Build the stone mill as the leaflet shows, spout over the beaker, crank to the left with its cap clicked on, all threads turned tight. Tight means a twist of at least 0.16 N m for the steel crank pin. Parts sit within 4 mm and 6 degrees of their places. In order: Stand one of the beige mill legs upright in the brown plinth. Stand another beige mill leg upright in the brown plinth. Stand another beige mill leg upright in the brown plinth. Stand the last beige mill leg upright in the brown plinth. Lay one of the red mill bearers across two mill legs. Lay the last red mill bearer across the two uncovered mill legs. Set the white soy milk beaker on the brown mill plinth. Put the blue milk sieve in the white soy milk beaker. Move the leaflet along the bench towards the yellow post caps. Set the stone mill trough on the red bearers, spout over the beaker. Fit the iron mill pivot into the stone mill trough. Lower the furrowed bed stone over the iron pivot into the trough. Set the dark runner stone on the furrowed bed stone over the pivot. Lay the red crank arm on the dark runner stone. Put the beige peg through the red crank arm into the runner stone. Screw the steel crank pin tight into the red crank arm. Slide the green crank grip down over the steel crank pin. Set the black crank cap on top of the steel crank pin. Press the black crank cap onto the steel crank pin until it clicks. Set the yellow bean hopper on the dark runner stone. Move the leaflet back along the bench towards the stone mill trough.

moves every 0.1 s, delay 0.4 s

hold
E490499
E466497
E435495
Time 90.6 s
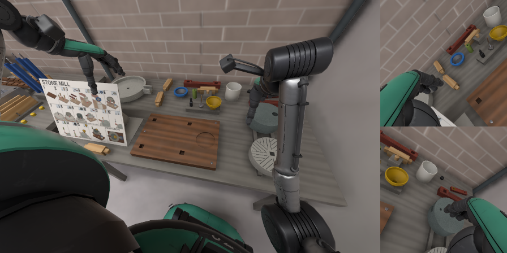C552 R543575323500600500541500591096t515488623i521606624m504606625r487607622l472604602e547592249 L427557345500600500458500409096t515512623i521394624m504394625r487393622l472396602e383563270 E525544

E413493
E412493
E433495
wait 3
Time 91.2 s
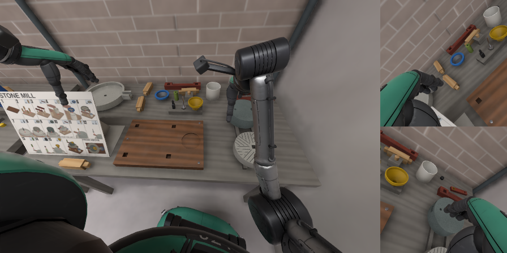C552 R529575329500600500527500596096t515488623i521606624m504606625r487607622l472604602e544592256 L411557334500600500472500404096t515512623i521394624m504394625r487393622l472396602e378564253 E516543

hold
hold
hold
hold
hold
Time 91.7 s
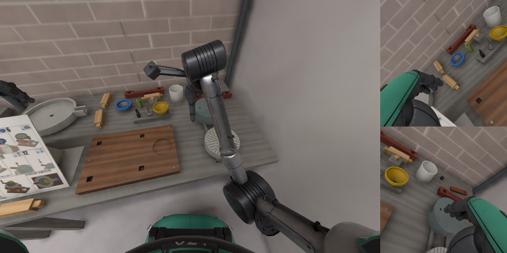C551 R500576333500600500500500600096t515488623i521606624m504606625r487607622l472604602e535592267 L386558306501600500499500400096t515512623i521394624m504394625r487393622l472396602e376564219 E500542

Li501500500r500513502l500503502
Li502500500m501500500r500540494l502524507
Lm502500500r502562468l506556494
Li502500500m502500500r503553450l507562465
Lr502526453l505540454
Lr501505473l502511463
Ll500500487
Ll501500497
Lr500500498l501500498
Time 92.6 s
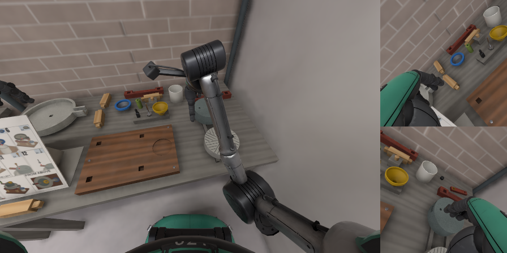C551 R500576333500600500500500600096t515488623i521606624m504606625r487607622l472604602e535592267 L386558305501600500499500400096t515512623i523394624m506394625r489455594l477450598e376564218 E500542

Ri501500500r500487501l500497502 Ll500499497
Ri502500500m501500500r500460494l502476507 Lr500500499
Rm502500500r502439468l506444494
Rm502500500r503448450l507438465
Ri501500500r502474452l505460454
Rr501494473l502489463
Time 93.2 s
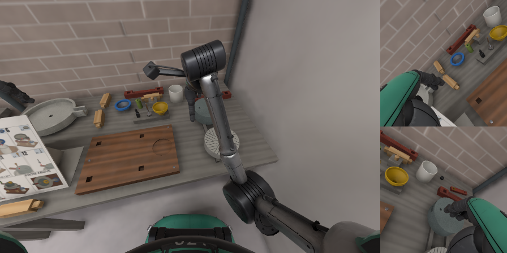C551 R500576333500600500500500600096t515488623i521606624m504606625r487604622l472604602e535592267 L386558305501600500499500400096t515512623i524395624m506394625r490460566l479462561e376564218 E500542

Rr500500490l500500487
Rl501500497
R501500501l501500498
R506503503500500501500l500501497
R514507507500501502500e513504500
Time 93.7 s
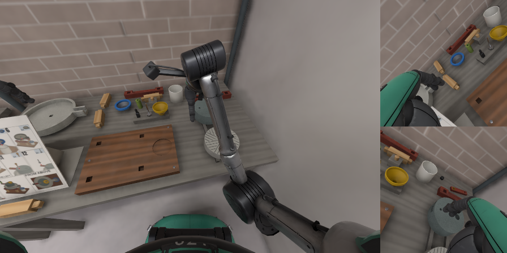C551 R500576333500600500500500600096t515488623i524605624m506606625r490540569l479538565e535592267 L386558305501600500499500400096t515512623i524395624m506394625r490460566l478461560e376564218 E500542

R524512511500501503500e522506499
R534514515500502504500e530507499
R544515517501502505500e537508496
R553515518502502506500e544508494
R560513516503502506500e551507491
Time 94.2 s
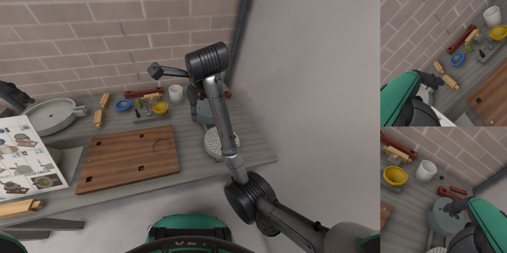C551 R502577334499600500500500600096t515488623i524605624m506606625r490540566l479539560e537593267 L386558305501600500499500400096t515512623i524395624m506394625r490460566l478461560e377564219 E500542

R565510513504502506500e556504487
R568504508505501505500e560500483
R569498503506499504500e561496478
R566495497507497502500e561491474
R559493491507495499500e560486470
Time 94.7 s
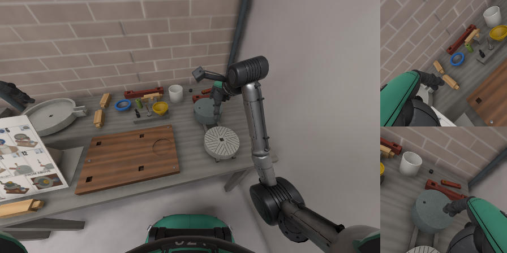C551 R521584342492600501503499600096t515488623i524605624m506606625r490540566l478539560e556597265 L386558305501600500499500400096t515512623i524395624m506394625r490460566l478461560e376564218 E500542

R549492485505492497500e557481468
R540491482504489495500e552476468
R531489482504488494500e547473470
R523488482503488494500e541470473
R515486484502488495500e535469478
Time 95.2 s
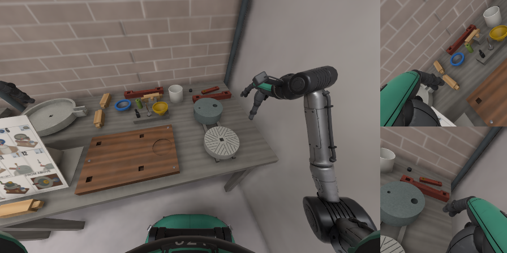C551 R554585344485598510501490599096t515488623i524605624m506606625r490540566l478539560e587594253 L386558305501600500499500400096t515512623i524395624m506394625r490460566l478461560e376564218 E500542

R509485486502489496500e528470482 L500499500
R504486489502490497500e522473486
R501488491501492497500e517477490
R500491494501494498500e512483494
R499495496500496499500e507490496
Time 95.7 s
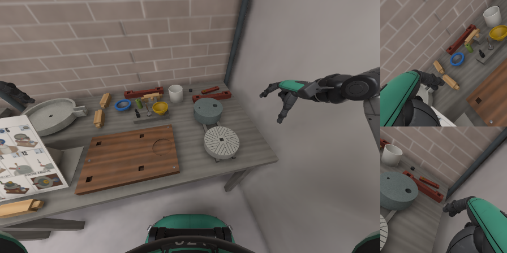C551 R572579335492599515479484596096t515488623i524605624m506606625r490540566l478539560e609580239 L386558305501600500499500400096t515512623i524395624m506394625r490460566l478461560e376564218 E500542

hold
hold
hold
hold
L488494486500499503500t500498500i500504501m500502500
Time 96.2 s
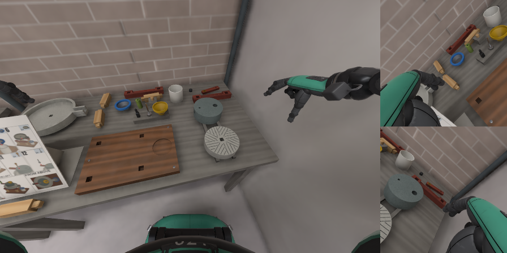C551 R573574331495599516466483592096t515488623i524605624m506606625r490540566l478539560e617570234 L386558305501600500499500400096t515512623i524395624m506394625r490460566l478461560e376564219 E500542

L476490473500498505500t500493501i500510501m500507500
L467495463499497507500t500489501i500514501m500512500
L465505460499497507500t500485501i500512500m500512500e512513474
L465517460499497508500t500488500i500511500m500512500e518518467
L467527462499497508500t500489500i500511500m500512500e524522467
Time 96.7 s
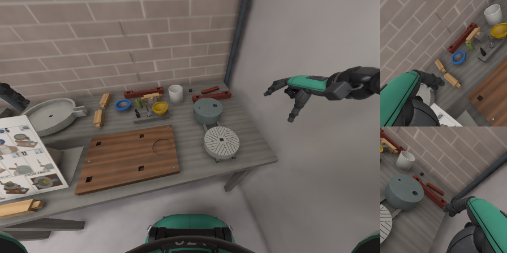C551 R573574331494599516466483592096t515488623i524605624m506606625r490540566l478539560e617569234 L383556302498600500500500400096t515511623i524397625m506395625r490460566l478461560e377564218 E500542

L471536467498497508500i500505500m500512500
L475542471498497508500t500494500i500504500m500505500
L479546476499497508500t500495500i500503500m500505500
L481549479499497508500t500496500
L484551482499497508500t500496500
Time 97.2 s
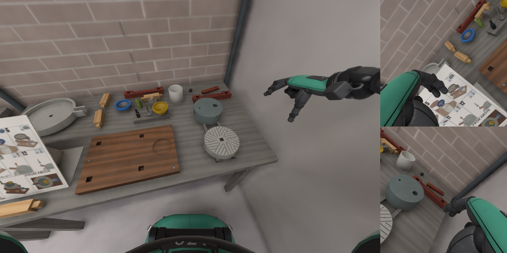C551 R573574331494599516466483592096t515488623i524605624m506606625r490540566l478539560e617570234 L365563283486599499506500400063t515493624i524417626m506414625r490460566l478461560e385574206 E500542

L487553484499497507500t501487499i499507499m500507499r500500498l501500498
L490555487499496507500t500498500i500502500m500501500r500500501l501500500
L491555489499496508500t500502500i500499500r500500501
L493554492500497508500r500500501l500500501
L494550493500498507500
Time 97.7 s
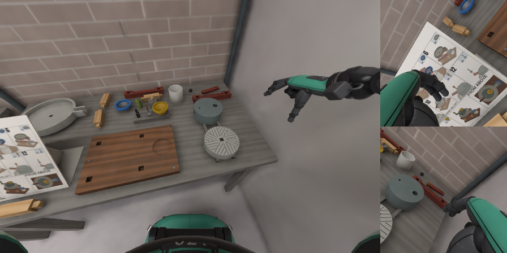C551 R573574331495599516466483592096t515488623i524605624m506606625r490540566l478539560e617569234 L355588272473596496511499401051t515486624i524420626m506420625r490460566l478461560e403585192 E500542

L496543495500498506500t500501500m500499500e522503492
L497533497500498505500e511495488
L499519498e503493490
L500507499e500495495
L500501500500500500500
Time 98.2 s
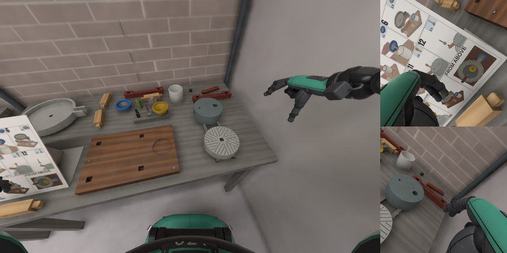C551 R573574331495599516466483592096t515488623i524605624m506606625r490540566l478539560e617569234 L351614267462592493517499401050t515486624i524421625m506421625r490460566l479461560e421591185 E500542

hold
hold
L500510499e499496496
L500520499500499500500e497492492
L500526499e495490490
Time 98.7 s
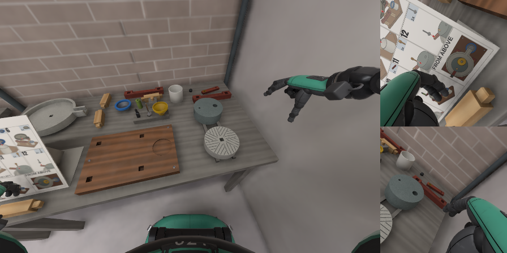C551 R573574331495599516466483592096t515488623i524605624m506606625r490540566l478539560e617569234 L350621266459591492518500402050t515486624i524421625m506421625r490460566l479461560e424589182 E500542

L500525500e494491492
L500522500e497495496
L500516500
L500508500
hold
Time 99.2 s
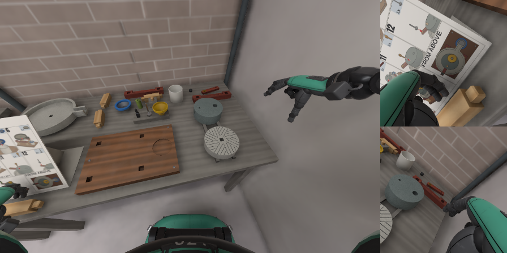C551 R573574331494599516466483592096t515488623i524605624m506606625r490540566l478539560e617569234 L350629266459591492519500402050t515486624i524421625m506421625r490460566l479461560e423587180 E500542

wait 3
Lt500497500i500503500m500503500
Lt500495500i500505500m500505500
Lt500495500i500505500
Lt500496500i500505500m500505500
Lt500496500i500505500m500505500
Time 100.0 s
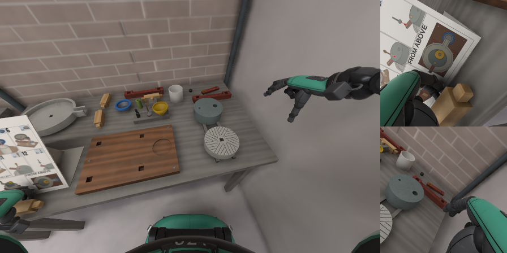C551 R573574331495599516466483592096t515488623i524605624m506606625r490540566l478539560e617570234 L350635266459591492519500402050t515486624i524421625m506421625r490460566l479461560e422586179 E500542

Li500505500m500505500
Lt500496500i500505500m500505500
Lt500496500i500505500m500505500
Lt500499500i500501500m500501500
Lt501483496i499507498m500507497r500500498l500500499
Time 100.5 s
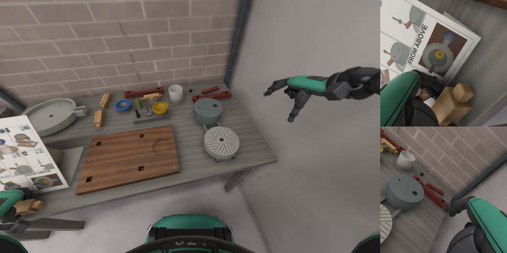C551 R573574331495599516466483592096t515488623i524605624m506606625r490540566l478539560e617570234 L350635266459591492519500402038t515480624i524427625m506428625r490460566l479461560e422586179 E500542

Lt503467489i498515495m500514494r500500497l501500497
Lt505457482i497521493m499520491
L500498500t504459483r500500497
L501490500t504458482i498522492m499521491r500500497l501500497
L501480500500500498500t504459482i498523492
L503472501502500493500r500500497
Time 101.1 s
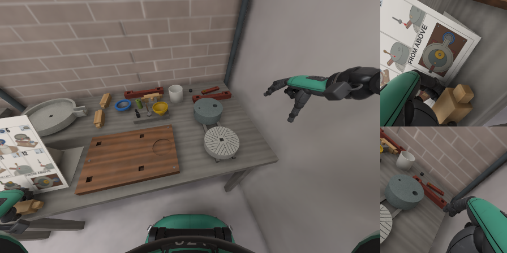C551 R573574331495599516466483592096t515488623i524605624m506606625r490540566l478539560e617570234 L350635266459591492519500402031t515478624i524431625m506431625r490460565l479461559e422586179 E500542

L505469503503500487500r500500497l500500498
L507471504504500483500
L509473506504500481500
L511476507504500480500r500499498l500499498
L513477508504500480500
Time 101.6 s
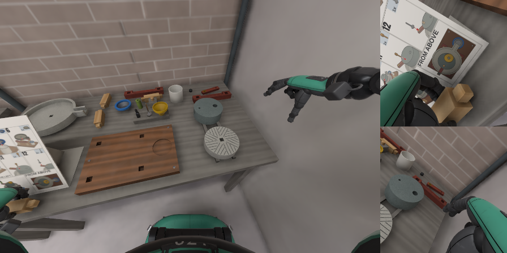C551 R573574331495599516466483592096t515488623i524605624m506606625r490540566l478539560e617570234 L351628266462592493519500402029t515476624i523432625m506432625r490460561l479461555e420584178 E500542

L514479508504500481500
L515481508504500481500
L517483509503500480500r499498499l500499499
L518485510503500480500
L519487511504500481500
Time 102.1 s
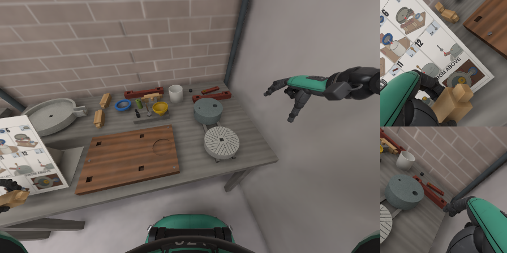C551 R573574331495599516466483592096t515488623i524605624m506606625r490540566l478539560e617570234 L357615269493600499519501402029t515476624i523432625m506432625r490460557l479460552e411581179 E500542

L520490510504499481500
L522492511504499480500
L522494511504500480500
L522496512504500481500
L522498512504500481500
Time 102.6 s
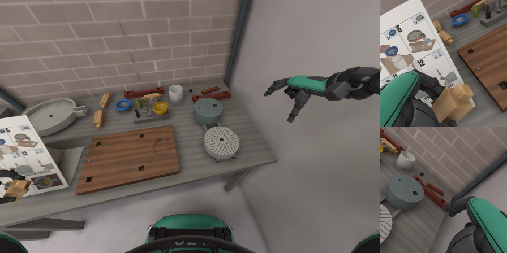C551 R573574331495599516466483592096t515488623i524605624m506606625r490540566l478539560e617570234 L367607274527596506519500402029t515476624i523432625m506432625r490458556l478459551e406581184 E500542

L523500511504499481500
L523502511504500480500
L523504511504500480500
L522506512504499481500
L521509511504499482500
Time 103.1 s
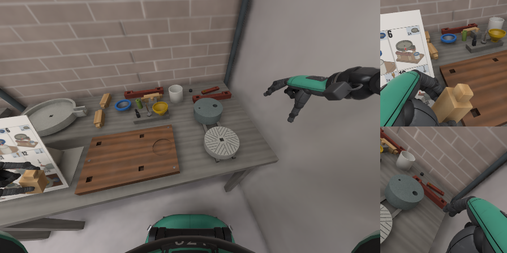C551 R573574331495599516466483592096t515488623i524605624m506606625r490540566l478539560e617570234 L378604280554583512520500402029t515476624i523432625m506432625r490458556l478459551e407585188 E500542

L520511510504500483500
L516511508503500485500
L512509506502500489500
L507505503501499494500
hold
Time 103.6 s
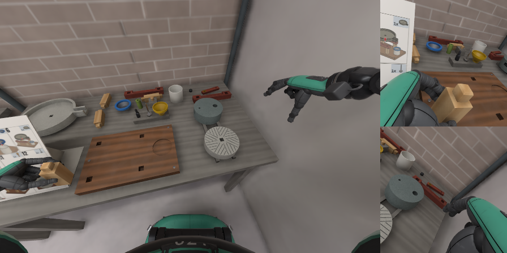C551 R573574331495599516466483592096t515488623i524605624m506606625r490540566l478539560e617570234 L392605286580557518521500402029t515476624i523432625m506432625r490458556l478459551e412591192 E500542

L500500500500500500500
hold
hold
L500501500
L501503500
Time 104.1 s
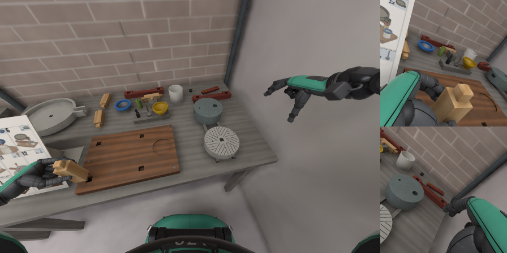C551 R573574331495599516466483592096t515488623i524605624m506606625r490540566l478539560e617570234 L397608289589542520522500402029t515476624i523432625m506432625r490458556l478459551e416595195 E500542

L501505500501501499500
L501506500
L500506500t503459482r500499500l500499500
L500505501
L500505501
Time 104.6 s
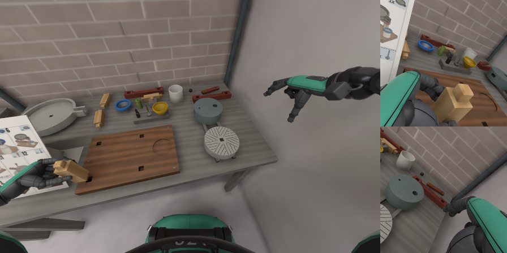C551 R573574331495599516466483592096t515488623i524605624m506606625r490540566l478539560e617570234 L397609289588542520522500402029t515476624i523432625m506432625r490458556l478459551e416595195 E500542

L501505500501500500500
L501506500
L500506500
L500506500
L500506500
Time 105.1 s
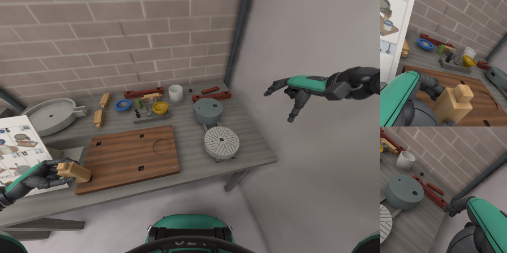C551 R573574331495599516466483592096t515488623i524605624m506606625r490540566l478539560e617570234 L398612289589541519521501402029t514476624i523432625m506431625r490457556l478458551e416595196 E500542

L500506500
L500506500
L500506500
L500505500
hold
